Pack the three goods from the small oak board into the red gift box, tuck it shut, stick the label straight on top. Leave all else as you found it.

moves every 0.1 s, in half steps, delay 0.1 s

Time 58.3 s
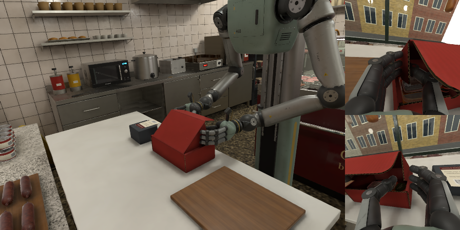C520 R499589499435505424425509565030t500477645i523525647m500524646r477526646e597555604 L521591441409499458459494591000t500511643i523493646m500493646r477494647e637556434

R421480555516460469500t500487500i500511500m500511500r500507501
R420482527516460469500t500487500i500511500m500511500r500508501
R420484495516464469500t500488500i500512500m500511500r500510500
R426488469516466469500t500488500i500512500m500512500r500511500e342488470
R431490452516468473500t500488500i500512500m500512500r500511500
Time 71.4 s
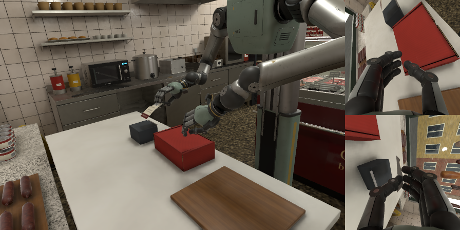C520 R478572509422535448471406481000t500492645i523507646m500507647r477504646e553544624 L507580436444564552580559514004t500512645i523490647m500490646r477490647e619510385

R556508410
R558508410500502500500
R557508414502502500500
R557506414502502498500e536532398
R557506412e534524398
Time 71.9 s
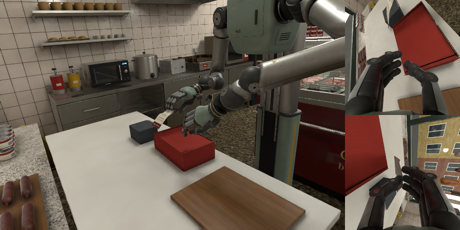C520 R494574482422537450469407480000t500492645i523507646m500507647r477504646e567561592 L508580436444564552580559514004t500512645i523490647m500490646r477490647e619510385

R555506416500502498500e536516402
R550506427
R538504441500502500500
R522502471
R509500491
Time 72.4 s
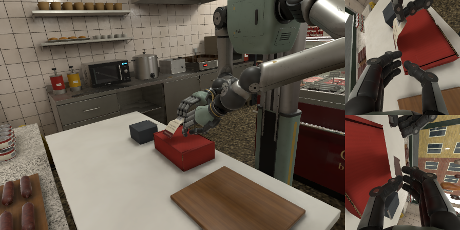C520 R505576464421537451469407481000t500492645i523507646m500507647r477504646e575564572 L508580435444564552580559514004t500512645i523490647m500490646r477490647e619510385

hold
hold
R500498504
hold
R502498504
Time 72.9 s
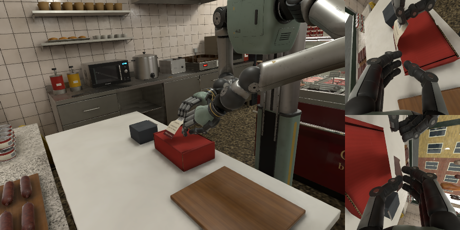C520 R505576465421537451468407481000t500492645i523507646m500507647r477504646e575564572 L507580436444564552580559514004t500512645i523490647m500490646r477490647e619510385

R502498506
hold
hold
hold
R500514502 L495504508
R500530502 L487508515
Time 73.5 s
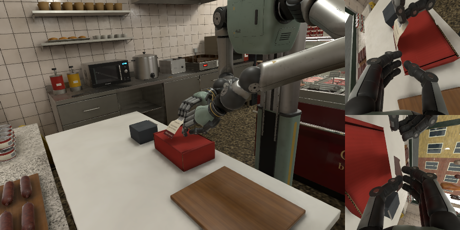C520 R505576465421537451468407481000t500492645i523507646m500507647r477504646e575564573 L507580436444564552580559514004t500512645i523490647m500490646r477490647e618511385

R502536506502500498500 L481510519e474508506
R506534508504500496500 L481510519500502500500
R511530509503500492500 L481512521
R517530511505500490500 L481514521
R517528513507500488500 L481512521
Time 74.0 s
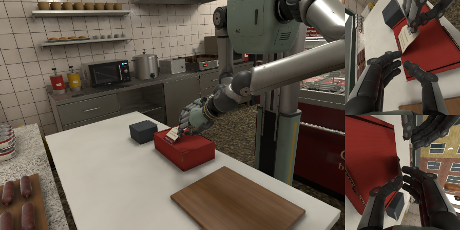C520 R506586466423542452464409478000t500492645i523507646m500507647r477504646e577564574 L502584440444564553580559513004t500512645i523490647m500490646r477490647e612514387

R515528513507500488500 L483510517
R513526509507500488500 L485508517
R510526507507500490500 L487506513
R506514506504500494500e494502496 L493502508
R502504504 L498500506
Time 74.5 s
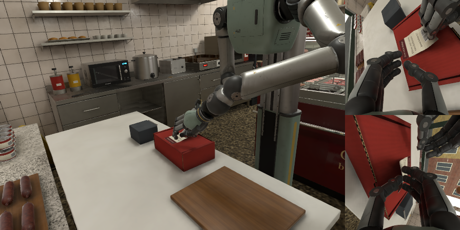C520 R509593468427552455456415473000t500492645i523507646m500507647r477504646e579563574 L498587444444564553580558513004t500512645i523490647m500490646r477490647e608516389

hold
hold
R500498504500496500500
R500498506502492500500
R500496506502490498500
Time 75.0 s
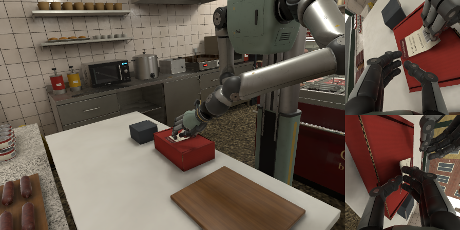C520 R510594468429553454455415471000t500492645i523507646m500507647r477504646e577564576 L498587444444564553580559513004t500512645i523490647m500490646r477490647e608517389

R500496506500492498500 L500498502
R500498506500492498500
R502498504500490500500
R502498504500494500500
hold
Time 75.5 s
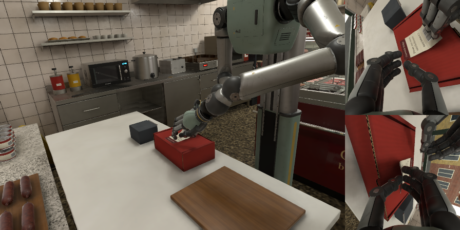C520 R510593469433554449457416467000t500492645i523507646m500507647r477504646e574564580 L498587444444564553580559513004t500512645i523490647m500490646r477490647e608517389

hold
hold
Rt500501499m500497499 L493506520498508500500
R500498500500498500500t500499500m500499500 L483514541498516500500
Ri500501500m500501500r500501500 L474520558500520500500
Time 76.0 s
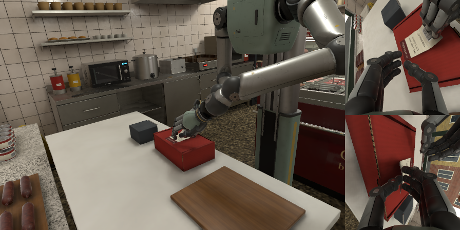C520 R510593469433555449457416467000t500492645i523507646m500507647r477504646e574563580 L497588445445564554580559511004t500512645i523490647m500490646r477490647e606517390

L470524560500520500500
Rt500499500i500502500m500502500r500502500 L479528549500516500500
R502498500t500498500i500502500m500502500r500502500 L488528529498510500500
R504496500500498498500t500494500i500505500m500505500r500506500 L499528512
R504494500502498496500t500491500i500508501m500507500r500509501 L502524504
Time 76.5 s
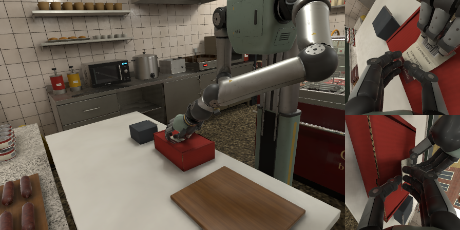C520 R510593468434555448457416466001t500490645i523509646m500509647r477506646e574563580 L491595458455564561581559498003t500511644i523490647m500490646r477490647e593522397

R506494506507500492500t500491500i500506501 L504520500500500500500
R511496509511500485500t500493499i500503501 L502520500t500504502
R515496513515500481500
R521496517519502479500i500499500r500501500 Lt500506503r500503500
R529492518517502479500t500500499i500499500r500501500 Lt500507503
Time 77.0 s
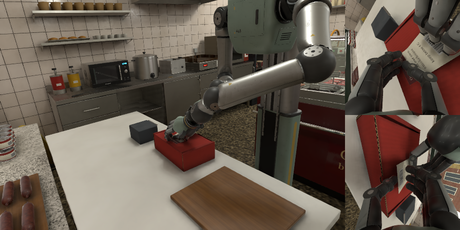C520 R512593470441566454448425459018t500480645i523516647m500515647r477514647e574564575 L491596458454563562580560498000t500508643i523490647m500490646r477488646e593523398

R533490520513500483500t500502500 Lt500508503r500503501
R529490522511500487500t500503500 Lt500509504r500504501
R527490520509500487500t500503500e512498467 Lt500510504
R515494511505500492500e514498473 L504518502t500510504
Lt500511504r500504500
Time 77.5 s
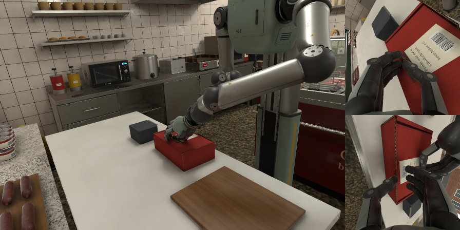C520 R520591475451578461439437452016t500482645i523515647m500515647r477515647e576564570 L491596458453563562579561498001t500508644i523490647m500490646r477489647e593523398

hold
R498500502 Lt500512504
hold
R498500504500502500500 Lt500513504
R485498513492508497500
R467496524480514493500 Lt500514504
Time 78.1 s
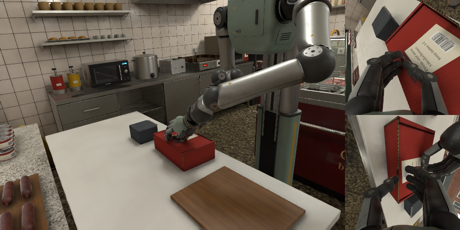C520 R521590475452579461437438452015t500483645i523515647m500515647r477515647e577564570 L491596458453563562579561498001t500509644i523490647m500490646r477490647e593523398

R454496535471518492500
R450496541467520490500 Lt500514504
R447496543463522490500 Lt500515505
R446496541463524490500
R448498539465524490500e546488523 Lt500515505
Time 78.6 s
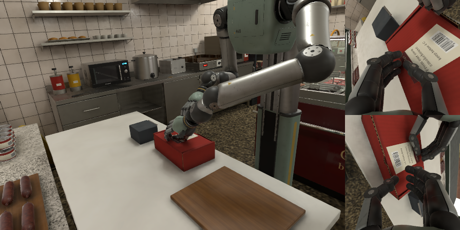C520 R509590483450572451427435479015t500483645i523515647m500515647r477515647e586562584 L490596458453563562580561498002t500510644i523490647m500490646r477490647e593523398

R448504535465522490500 Lr500502499
R453518523473516492500 Lt500516505
R461532510484510495500 L508520503
R470534500492504499500 L525514514t500517505
R480532495 L544510527e525502490
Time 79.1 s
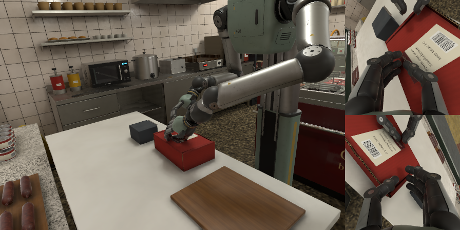C520 R496593490446562443421439509015t500483645i523515647m500515647r477515647e592561586 L490596458453563562580560498002t500510644i523490647m500490646r477490647e592522398

R492518497498500500500 L558510536e535502488
Rt500496502 L565510538
L565510540r500499500
R498508504t500492504 L557510539
Rt500491505 L537510544
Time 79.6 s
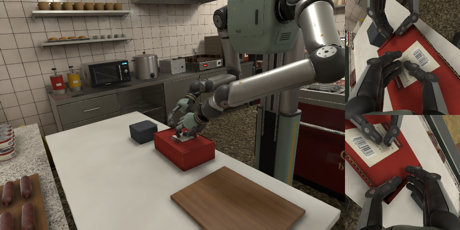C520 R493596489446561442421440510009t500489642i523515647m500515647r477515647e591561585 L504596467454564562580560498004t500512645i523490647m500490646r477491646e603523395

Rt500490505 L513510547t500514504
Rt500489505 L482510531t500513504
Rt500488504 L458510505
Rt500487504 L445510481t500512504
Rt500486504 L442512468t500511504
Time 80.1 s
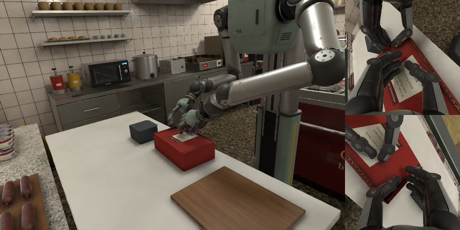C520 R493596489446561442421439511009t500488644i523515647m500515647r477515647e590561585 L503595473455564562580559498006t500514645i523490647m500490646r477490646e600525397

Rt500485504 L441512462t500510503
Rt500484504 L445512459t500509503e459490511
Rt500484504 L457512455e466486506
Rt500484504 L473512450t500508503
Rt500484504 L498514438t500507503
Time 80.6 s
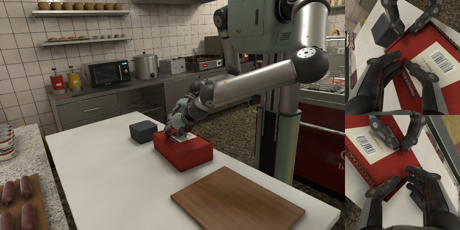C520 R493595489445560442421439511012t500486644i523515647m500515647r477515647e590561585 L489595465455563564581559498007t500515646i523490647m500490646r477490646e589523400

Rt500484504 L522514431t500506502
Rt500484504 L543514443t500506502
L552514465t500506502
L559512488
L567512508t500507502
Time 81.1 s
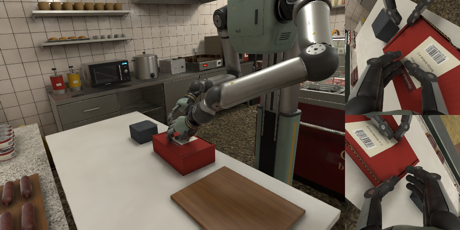C520 R493595488446560441421440511016t500482646i523515647m500515647r477515647e590561584 L495595457454562563580560499004t500512646i523490647m500490646r477490646e598522395

L568512524r500500501
Rt500488502 L568510532
L564510534t500508502
Rt500490502 L556510535e530498492
L533508522t500509502
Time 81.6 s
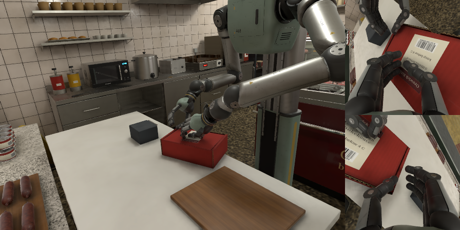C520 R494595489446561441421440511016t500481645i523515647m500515647r477515647e590561585 L510596462453564561580560498002t500509644i523490647m500490646r477489647e609522392

Rt500490503
Rt500491503 L504506504t500510503
Lr500502500
R497516508t500489502i500502500m500502499r500502500 L504502504t500512503i500498500m500498500r500500499
R497500508t500485502i500506500m500505500r500506500 L504484504t500517503i500495500m500494500r500496499
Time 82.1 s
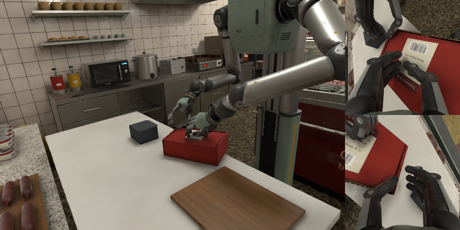C520 R494595488446561441421440510016t500482645i523515647m500515647r477515647e590561585 L513596464454564562580560498002t500510644i523490647m500490646r477489647e610521392

R497482510t500480501i500509500m500509500r500509500 L506460500t500521503i500491500m500491501r500491500
R499462518t500477500i500511500m500511500r500511500 L519440483t500522501i500489500m500489501r500489501
R504448526t500478499i500512500m500511500r500511500 L536436466t500509499i500488500m500489500r500488500
R506444538t500493499i500510500m500510500r500510500 L553446451t500504499i500489500m500489500r500488500
R505450548t500503499 L562462440t500503499i500489500m500488500r500488500
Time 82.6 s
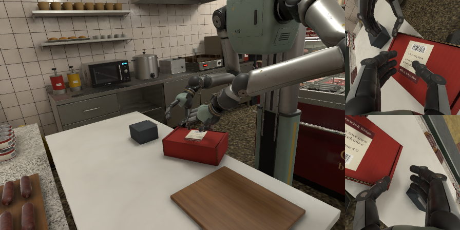C520 R493588492446562443421440510049t500460646i523527647m500527647r477527647e591561586 L517585460454565561581559498036t500532646i523478647m500479647r477479647e616515387

R502456558t500508500 L566470434i500492500r500492500
R498462564 L564472432
R498468560t500504500 L562472436
R500470556 L560472438
R501474548500500500500 L551476449
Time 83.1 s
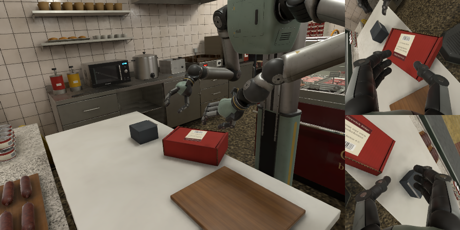C520 R493577506446562443421440510051t500464645i523533647m500533647r477533647e592559596 L534577442454564561581559498050t500535645i523467647m500467647r477467647e634500382

R500480538 L540482461
R499490522 L523490479
R501498508
hold
hold
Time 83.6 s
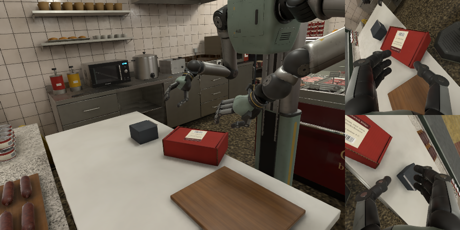C520 R493573514446562443421440510051t500465645i523533647m500533647r477533647e589557603 L542573433455564562581559498050t500535645i523467647m500467647r477467647e643492382

hold
hold
L502500504
hold
hold
hold
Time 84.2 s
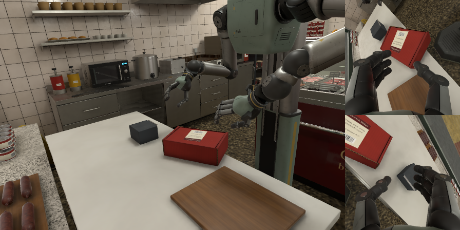C520 R493573514446562443421440510051t500465645i523533647m500533647r477533647e589557603 L542573433455564562581559498050t500535645i523467647m500467647r477467647e643492382

Re485496517
R500498504e467488544
Re454480559
Re448474563
Re444472560
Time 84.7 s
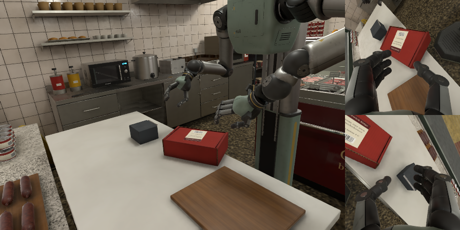C520 R493573514446562443421440510051t500465645i523533647m500533647r477533647e581553614 L542573433455564562581559498050t500535645i523467647m500467647r477467647e643492382

R500498502e443470554
Re443468550
Re441464546
Re440464540
Re440462536
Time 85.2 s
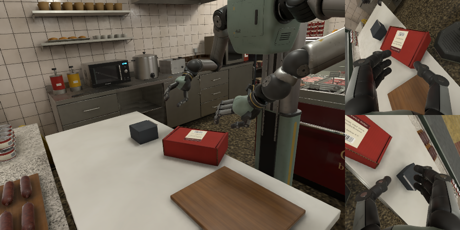C520 R493572514446562443421440510051t500465645i523533647m500533647r477533647e568546625 L542573433455564562581559498050t500535645i523467647m500467647r477467647e643492382

Re440462532
Re441462526
R500498502e443462522
R512504497496502498500t500497500i500504500m500503500r500503500e467474512 Lt500496500i500504500m500504500r500504500
R531516490487506491500t500494500i500507500m500507500r500507500 Lt500492500i500507500m500508500r500507500
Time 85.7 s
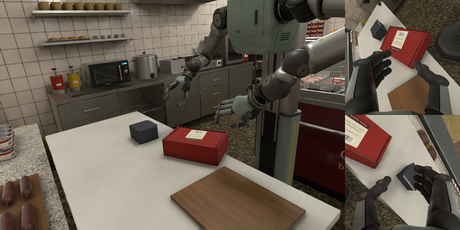C520 R493572514446562443421440510051t500465645i523533647m500533647r477533647e553536633 L542573433455564562581559498050t500535645i523467647m500467647r477467647e643492382

R551526483481508483500t500490500i500510500m500510500r500510500 Lt500489500i500510500m500510500r500510500
R563532478477510479500t500489500i500511500m500511500r500511500 Lt500488500i500511500m500511500r500511500
R568534474475512478500t500488500i500511500m500511500r500511500 Lt500488500i500512500m500511500r500512500
R570536474472514476500t500488500i500511500m500511500r500512500 Lt500488500i500512500m500512500r500512500
R572538471472514476500t500487500i500512500m500512500r500512500 Lt500497499i500502499m500502499r500502499
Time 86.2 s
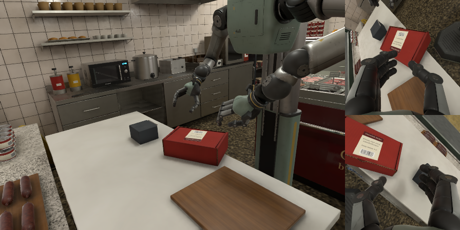C520 R510581507452558434413462530081t500450645i523549647m500549647r477549647e566541631 L542573433455564562581559498018t500519646i523484647m500483647r477484647e643492382

R570536472472512476500t500486500i500512500m500512500r500512500 Lt500491497i500505498m500505498r500505498
R570538474472512476500t500487499i500510499m500510499r500510499 Lt500497500i500503500m500504500r500503500
R572540473470512476500 Lt500496500
R568544470470512476500t500496500 Lt500500501i500500501m500500501r500500501
R560548464475512478500t500499500r500501500 Lt500493498i500504499m500503499r500503499
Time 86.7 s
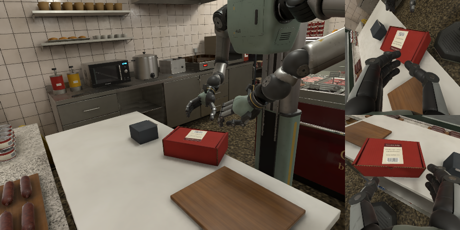C520 R527591499456551426412489545109t500436645i523562646m500562646r477562646e580545627 L542573433455564562581559498007t500513645i523488647m500488647r477488647e643492382

R548550461477512479500m500501500 Lt500499500i500502500m500502500r500502500
R540550459479510481500 Lt500497499i500502499m500503499r500502499
R527544458483506485500 Lt500493497i500504498m500505498r500505498
R515536459487504489500e503524460 Lt500501501i500500501m500499500r500501500
R504526464492504493500 Li500499501m500498501r500499501
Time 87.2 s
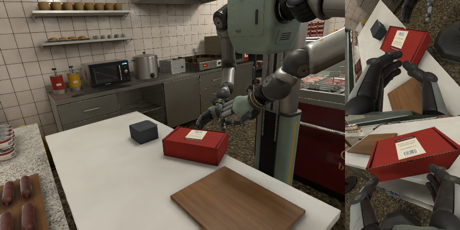C520 R538605486457543421417515553110t500435645i523562646m500563646r477563646e590552614 L542573433455564562581559498000t500508643i523491646m500492646r477492645e643492382

R492512468496502496500 Lm500498501
R490504473498502498500 L488498507500498500500
R493500480500506498500 L467502510500496500500
R495500480500512500500 L445506513500494500500
R492498474500516500500 L429508516500492500500e448536499
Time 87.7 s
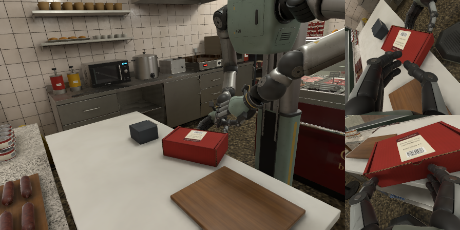C520 R535606479454542422420518557110t500435645i523562646m500563646r477563646e592556605 L535574434453564561581559500003t500511645i523490647m500490647r477490646e638496382

R492498470500520500500 L419510517500490500500e440540502
R490498469500524500500t500501500 L417514517498490500500e434544506
R488498467500524500500 L417518519498490500500e433544510
R488498465500524500500 L417522519498490500500e433542514
R484498465500526500500 L421530519500490500500e435542518
